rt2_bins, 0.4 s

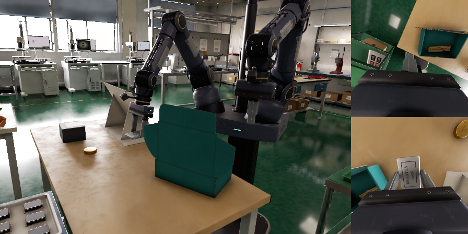R 520 -252 934, 17 -4 -98, -26 -97 0, 57. L 507 206 1076, 0 -1 -100, 1 -100 1, 0. Base. Camera 1269 408 1290, -81 -52 -28, -55 84 4

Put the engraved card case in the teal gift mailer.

0 87 191 129 128 128 148 145 128 128 128 128 128 128 255 128 128 128
